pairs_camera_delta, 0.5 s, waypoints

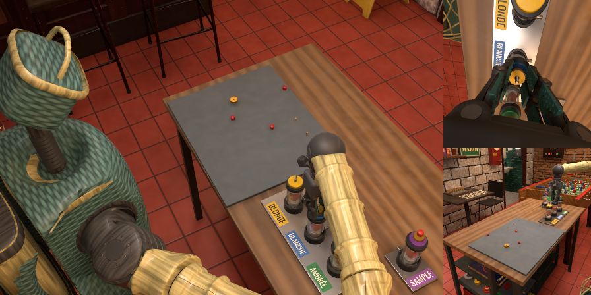R 256 157 1320, 7 65 76, 95 -27 14, 25. Base. Camera 2124, -7 -65 -76

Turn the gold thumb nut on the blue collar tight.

position x=+0 y=-1 z=+0 rotation rx=+0.3 ry=+1.2 rz=+0.6 grip=+17 | base forward=+0 left=+0 turn_left=+0.0
